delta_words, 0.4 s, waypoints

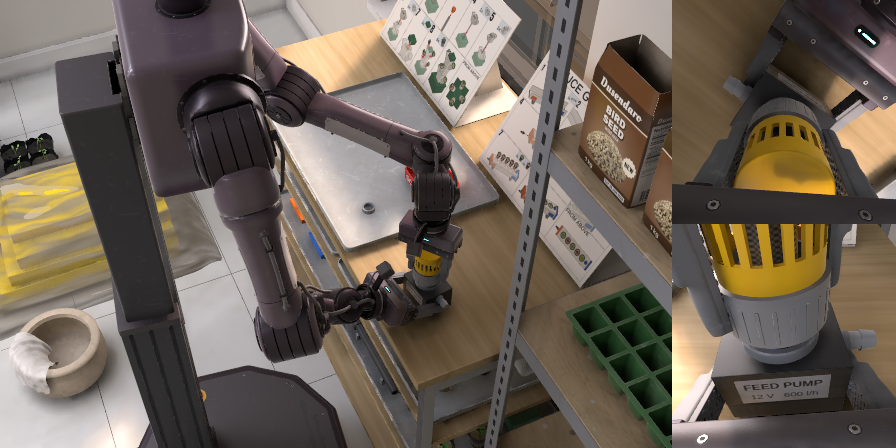R 130 1426 1153, 80 39 46, 50 0 -87, 80. L 134 1357 1156, 0 100 0, -87 0 50, 57. Base. Camera 1454, -2 73 69, 100 3 0

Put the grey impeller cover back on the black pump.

R up 1 tipaway 0 close 13 L down 8 tipaway 0 close 12 B500500500
